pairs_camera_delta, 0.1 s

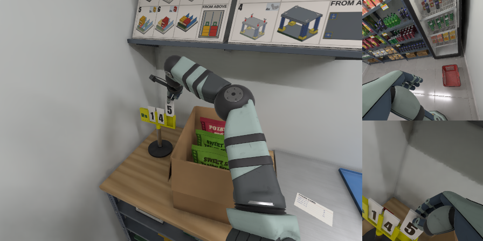R -56 -93 743, -36 67 65, 39 -52 76, 1, tips 12 33 104, 19 46 105, 5 46 104, -9 36 47. L -433 280 -219, -30 67 68, -29 -74 60, 81, tips 13 10 103, 18 -89 104, 3 -89 105, -11 -90 102. Base. Head -47 33. Camera 1575, 0 -84 -54

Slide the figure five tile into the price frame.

R: position x=+1 y=+1 z=+0 grip=-1 thumb thumb_x=+1 thumb_y=+10 thumb_z=-4 index index_x=+0 index_y=-6 index_z=-3 middle middle_x=+0 middle_y=-5 middle_z=-2 ring ring_x=+0 ring_y=+0 ring_z=+0 | L: position x=+0 y=+0 z=+0 | base forward=+0 left=+0 turn_left=+0.0
